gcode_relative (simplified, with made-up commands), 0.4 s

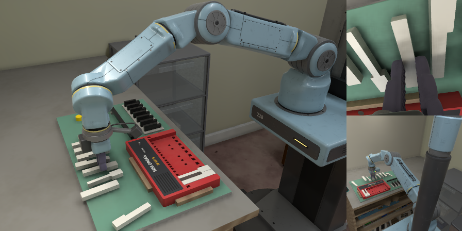R 749 15 34, 0 0 -100, 2 -100 0, 12. Base. Camera 855 626 514, -39 -78 -49, -90 44 0

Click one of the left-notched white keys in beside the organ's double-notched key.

G91 G1 X0.0 Y0.0 Z8.0 A0.0 B0.0 C0.0 S0.1
